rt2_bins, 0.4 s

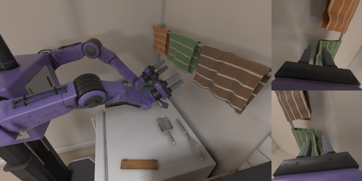R 758 -37 326, 85 1 53, 53 0 -85, 37. L 758 150 326, 85 0 53, -53 -1 85, 37. Base. Camera 430 -536 644, 16 81 -57, 98 -22 -2

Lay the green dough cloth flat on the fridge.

0 137 127 144 128 128 128 155 135 125 145 128 128 128 153 128 128 128
